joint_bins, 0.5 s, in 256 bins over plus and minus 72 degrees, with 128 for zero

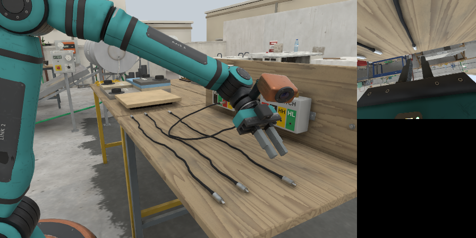R joints -6 11 105 -59 63 104, 794 -93 64, 27 -74 -62, 94 35 -1, 23. Camera 524 -599 317, 6 95 -30, 100 -8 -3

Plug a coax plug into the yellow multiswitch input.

128 128 128 128 128 128 53
